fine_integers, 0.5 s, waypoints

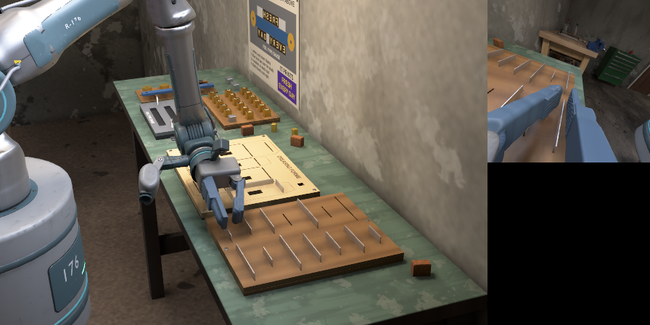R 410 154 38, 38 -88 -30, -91 -42 6, 13. Base. Camera 586 -912 651, -12 90 -42, 99 11 -3
40999,15391,3802,17877,-10951,12646,1300,0,0,0

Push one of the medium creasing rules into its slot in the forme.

41045,15316,1880,17836,-10917,12669,1300,-1,-1,0
